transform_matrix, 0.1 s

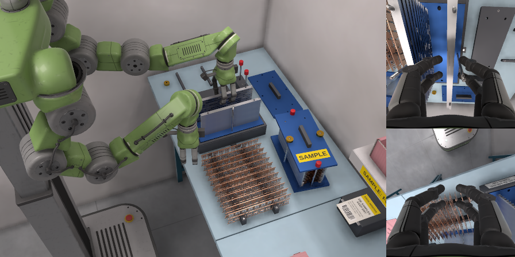R 395 -159 151, 0 -1 -100, 31 95 -1, 21, tips 18 -18 147, 18 18 146, -18 18 146, -18 -18 147. L 606 54 162, -1 -2 -100, 0 100 -2, 32, tips 19 24 146, 18 -24 147, -18 -24 147, -18 24 146. Base. Camera 154 -971 1278, 20 62 -76, 94 -34 -3
right matrix: -0.951 0.310 -0.003 0.395 0.310 0.951 -0.009 -0.159 0.000 -0.010 -1.000 0.151; gripper: 0.021; thumb: 0.018 -0.018 0.147; index: 0.018 0.018 0.146; middle: -0.018 0.018 0.146; ring: -0.018 -0.018 0.147
left matrix: -1.000 -0.002 -0.013 0.606 -0.002 1.000 -0.019 0.054 0.013 -0.019 -1.000 0.162; gripper: 0.032; thumb: 0.019 0.024 0.146; index: 0.018 -0.024 0.147; middle: -0.018 -0.024 0.147; ring: -0.018 0.024 0.146
base: 0.000 0.000 0.000

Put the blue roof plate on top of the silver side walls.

right matrix: -0.951 0.310 -0.004 0.395 0.310 0.951 -0.010 -0.159 0.001 -0.010 -1.000 0.151; thumb: 0.018 -0.019 0.146; index: 0.018 0.019 0.147; middle: -0.018 0.019 0.147; ring: -0.018 -0.019 0.147
left matrix: -1.000 -0.002 -0.013 0.606 -0.002 1.000 -0.019 0.053 0.013 -0.019 -1.000 0.173; thumb: 0.019 0.025 0.146; index: 0.018 -0.024 0.146
